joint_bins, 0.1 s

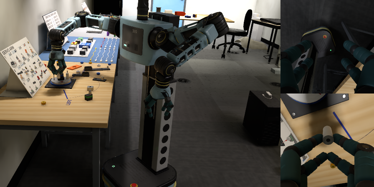R joints 102 75 -112 115 -92 74 91, 435 -312 123, 8 6 -100, -62 79 0, 12, tips 19 -13 131, 19 16 131, -19 6 128, -19 -6 128. L joints 30 121 -54 123 115 -62 162, 279 437 136, -6 -17 -98, 94 -34 0, 54, tips 19 35 131, 19 -35 131, -19 -35 131, -19 35 131. Torso joints 701. Base. Camera 1052 1287 674, -58 -73 -37, -80 60 6

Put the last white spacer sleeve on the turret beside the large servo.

129 137 131 126 128 133 134 0 128 128 128 128 128 128 128 128 128 128 128 128 128 128 128 128 128 128 128 124 128 128 128 128 128 128 128 128 128 128 128 128 128 128 128 128
